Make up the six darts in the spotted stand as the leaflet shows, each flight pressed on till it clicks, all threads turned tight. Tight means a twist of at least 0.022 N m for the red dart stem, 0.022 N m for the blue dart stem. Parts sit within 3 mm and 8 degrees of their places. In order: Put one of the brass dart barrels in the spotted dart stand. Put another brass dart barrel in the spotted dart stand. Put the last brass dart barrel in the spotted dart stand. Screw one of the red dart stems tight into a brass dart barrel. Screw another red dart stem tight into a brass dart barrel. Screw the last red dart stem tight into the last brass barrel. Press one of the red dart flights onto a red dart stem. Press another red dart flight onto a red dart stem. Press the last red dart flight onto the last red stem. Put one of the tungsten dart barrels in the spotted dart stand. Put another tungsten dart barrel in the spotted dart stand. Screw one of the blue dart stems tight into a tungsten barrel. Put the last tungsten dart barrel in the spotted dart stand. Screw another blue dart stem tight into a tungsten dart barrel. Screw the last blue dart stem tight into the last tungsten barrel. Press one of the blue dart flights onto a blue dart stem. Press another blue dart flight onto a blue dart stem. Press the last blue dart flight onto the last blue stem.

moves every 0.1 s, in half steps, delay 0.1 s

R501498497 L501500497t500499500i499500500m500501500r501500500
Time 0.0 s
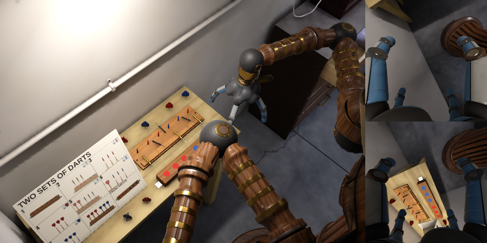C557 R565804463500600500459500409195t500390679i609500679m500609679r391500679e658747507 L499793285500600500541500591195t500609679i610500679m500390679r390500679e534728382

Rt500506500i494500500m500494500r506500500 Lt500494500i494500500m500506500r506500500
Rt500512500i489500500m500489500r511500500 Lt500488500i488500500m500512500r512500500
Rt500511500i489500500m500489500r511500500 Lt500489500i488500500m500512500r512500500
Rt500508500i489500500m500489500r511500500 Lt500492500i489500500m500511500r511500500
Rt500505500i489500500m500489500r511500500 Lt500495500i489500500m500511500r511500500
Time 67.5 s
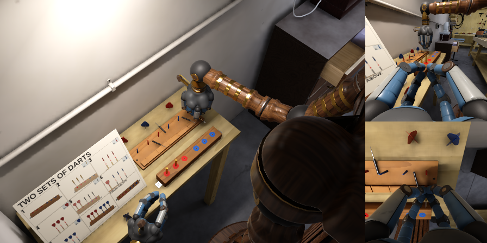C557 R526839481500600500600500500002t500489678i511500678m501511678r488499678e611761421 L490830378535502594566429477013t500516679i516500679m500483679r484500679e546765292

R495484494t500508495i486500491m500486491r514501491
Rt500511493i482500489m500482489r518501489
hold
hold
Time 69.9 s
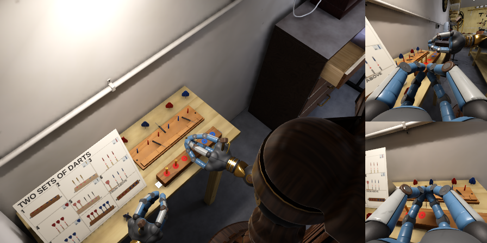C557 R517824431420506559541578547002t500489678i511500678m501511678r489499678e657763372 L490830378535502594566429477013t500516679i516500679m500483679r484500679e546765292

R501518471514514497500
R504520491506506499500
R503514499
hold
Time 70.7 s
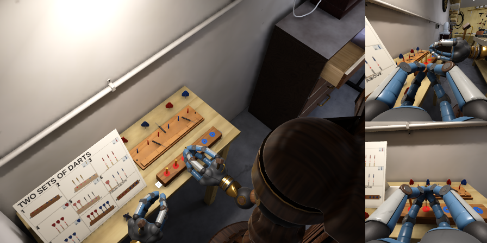C557 R517828426426501567547573550002t500489678i511500678m501511678r489499678e652764374 L490830378535502594566429477013t500516679i516500679m500483679r484500679e546765292

R500504500503500502500
R500508500505500506500
R500508500505500506500
R500506500507498505500
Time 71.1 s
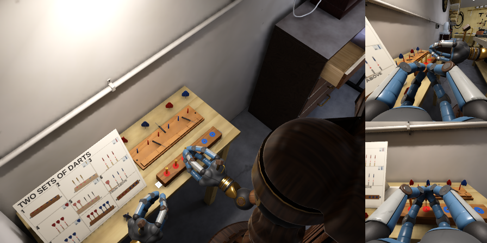C557 R516830426426497567545573552002t500489678i511500678m501511678r489499678e648765378 L490830378535502594566429477013t500516679i516500679m500483679r484500679e546765292

R502502501
hold
hold
hold
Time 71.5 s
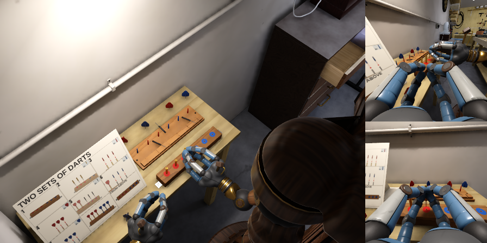C557 R516830426425495566543572554002t500489678i511500678m501511678r489499678e647766379 L490830378535502594566429477013t500516679i516500679m500483679r484500679e546765292

hold
hold
R502502501
R503504499500502500500
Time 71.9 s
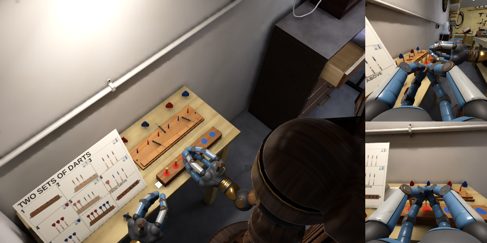C557 R516830426425495566543572554002t500489678i511500678m501511678r489499678e647766379 L490830378535502594566429477013t500516679i516500679m500483679r484500679e546765292

R504504501
R503502502
R502502501
R503504499
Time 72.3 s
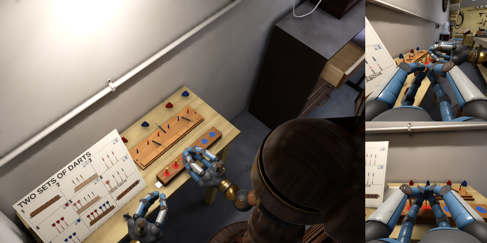C557 R516832426426495567544572554002t500489678i511500678m501511678r489499678e646766380 L490830378535502594566429477013t500516679i516500679m500483679r484500679e546765292

R503506499
R503506499
hold
hold
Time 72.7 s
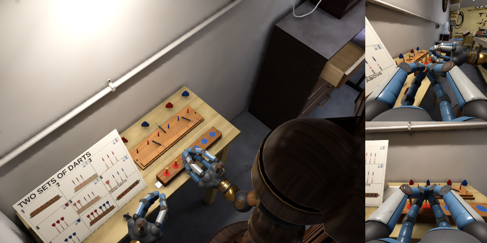C557 R516833426426495567544572554002t500489678i511500678m501511678r489499678e645766381 L490830378535502594566429477013t500516679i516500679m500483679r484500679e546765292

hold
R503508499
R503516499
R502518501
R502516501
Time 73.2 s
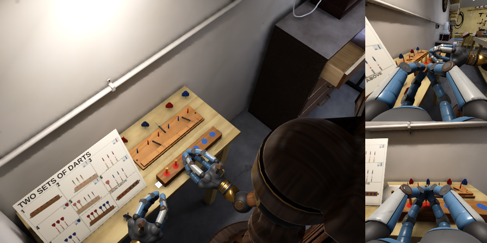C557 R516835426426495567544572554002t500489678i511500678m501511678r489499678e642766383 L490830378535502594566429477013t500516679i516500679m500483679r484500679e546765292

R503512499
R503506499
hold
hold
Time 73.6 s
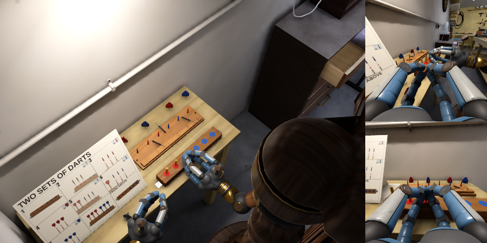C557 R516838426426495567544572554002t500489678i511500678m501511678r489499678e641767385 L490830378535502594566429477013t500516679i516500679m500483679r484500679e546765292

hold
Rt500509495i485500491m499485491r515501491
Rt500503498i493500495m499494495r507501495
Rt500496500i502500499m499503499r497501499
Rt500494502i506500501m499506501r494501501
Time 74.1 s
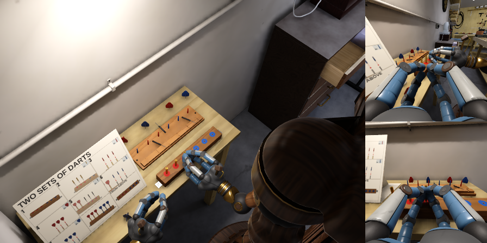C557 R516838426426495567544572554003t500489678i512500678m501511678r488499678e641767385 L490830378535502594566429477013t500516679i516500679m500483679r484500679e546765292

Rt500494501
Rt500497501m500504501
R503498502m500504501
R503494502m500505501
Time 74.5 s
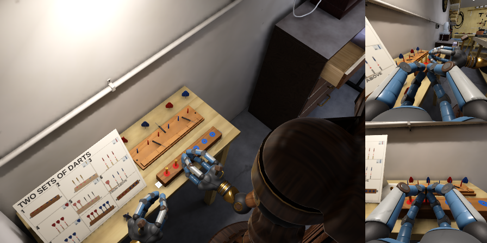C557 R516838425426495567544572554012t500483679i517500679m500515678r483500679e641767385 L490830378535502594566429477013t500516679i516500679m500483679r484500679e546765292

hold
R503496499m499504502
hold
hold
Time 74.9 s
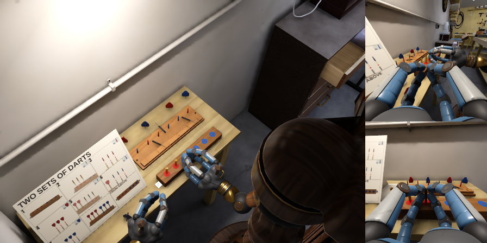C557 R516837426426495567544572554016t500483679i517500679m500519679r483500679e642766384 L490830378535502594566429477013t500516679i516500679m500483679r484500679e546765292

hold
Rm499500500
Re497502515
hold
Re497502518
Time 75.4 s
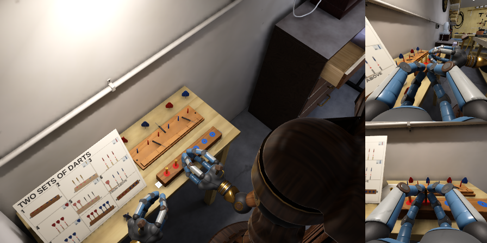C557 R516837426426495567544572554016t500483679i517500679m500519679r483500679e642767386 L490830378535502594566429477013t500516679i516500679m500483679r484500679e546765292

Rm499500500
Re497502515
Rm500499500
Re497502515
